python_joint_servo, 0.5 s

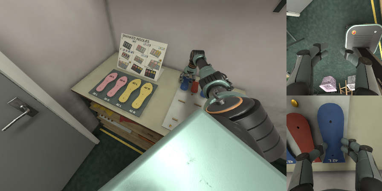R joints 32 53 37 43 -85 -67, 426 -711 877, 0 0 -100, 89 46 0, 34, tips 0 -26 145, 12 25 147, -12 25 147. L joints -38 9 128 0 -92 89, 207 289 774, -3 13 -99, -11 -99 -12, 30, tips 0 24 145, 12 -23 147, -12 -23 147. Torso joints 758. Base. Head -36 52. Camera 112 -46 1512, 50 -36 -79, -59 -81 0
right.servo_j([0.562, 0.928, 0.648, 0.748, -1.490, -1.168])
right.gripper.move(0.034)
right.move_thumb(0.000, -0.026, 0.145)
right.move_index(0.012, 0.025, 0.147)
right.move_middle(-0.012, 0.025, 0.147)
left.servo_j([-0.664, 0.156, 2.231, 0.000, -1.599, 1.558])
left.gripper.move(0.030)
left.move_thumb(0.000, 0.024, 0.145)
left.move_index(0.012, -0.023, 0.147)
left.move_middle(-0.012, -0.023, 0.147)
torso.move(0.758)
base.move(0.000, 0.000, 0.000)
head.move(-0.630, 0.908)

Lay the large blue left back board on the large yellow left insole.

right.servo_j([0.528, 0.962, 0.734, 0.788, -1.543, -1.128])
right.gripper.move(0.019)
right.move_thumb(0.000, -0.011, 0.140)
right.move_index(0.012, 0.013, 0.143)
right.move_middle(-0.012, 0.013, 0.144)
left.move_index(0.012, -0.023, 0.146)
left.move_middle(-0.012, -0.023, 0.146)
